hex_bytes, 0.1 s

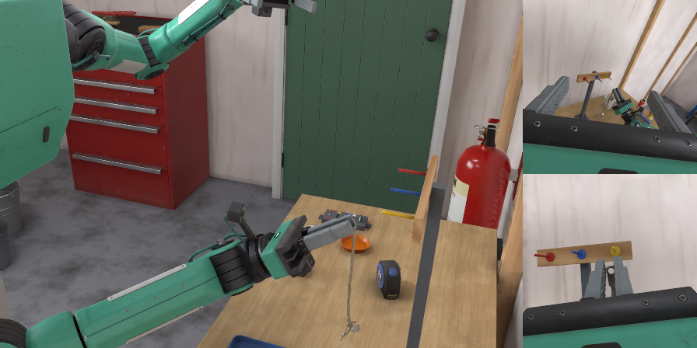R 127 428 702, 82 -53 -23, -32 -8 -94, 12. L 48 177 1127, 42 7 -90, -89 -15 -43, 110. Camera 1563, 0 44 90, 100 -1 0

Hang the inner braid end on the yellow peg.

8058028137D680A7F2FFF8008007FF800800800000
